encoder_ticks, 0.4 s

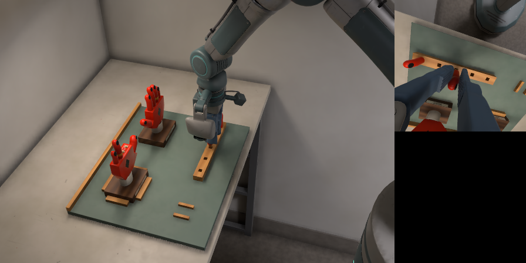R joints 19 53 92 0 35 -28, 596 -199 77, 0 0 -100, -14 99 0, 15. Torso joints 294. Camera 213 618 902, 35 -66 -66, -90 -44 -3
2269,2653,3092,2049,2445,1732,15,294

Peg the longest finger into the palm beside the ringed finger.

2217,2614,3047,2046,2533,1563,0,294
